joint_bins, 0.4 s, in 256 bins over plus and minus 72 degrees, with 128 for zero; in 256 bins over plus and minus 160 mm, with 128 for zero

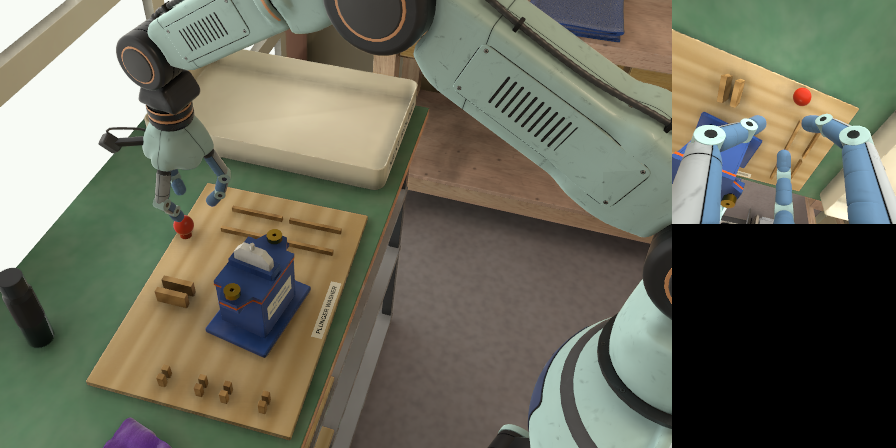R joints -8 51 65 -2 56 85, 614 93 120, 0 0 -100, 25 -97 0, 47, tips 0 -32 147, 27 16 147, -27 15 147. Torso joints 271. Base. Camera 4 525 814, 42 -55 -72, -79 -62 1

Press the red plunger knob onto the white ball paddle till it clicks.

130 145 102 129 137 125 85 128 128 128 128 128 128 128 128 128 128 128 128 128
